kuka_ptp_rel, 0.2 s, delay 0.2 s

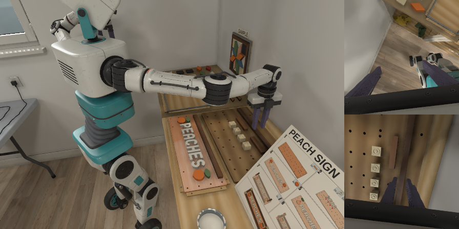R joints 79 64 -85 60 -91 83 -59, 493 -553 49, -1 1 -100, 81 -59 -1, 29. L joints 143 77 -104 122 -58 115 -129, 289 340 321, 0 0 -100, 0 -100 0, 128. Torso joints 381. Base. Camera -260 -826 635, 54 63 -56, 72 -69 -8

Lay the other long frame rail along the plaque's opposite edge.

R: PTP_REL {A1 -0.21, A2 -0.08, A3 -0.03, A4 -0.10, A5 0.03, A6 -0.24, A7 -0.02}
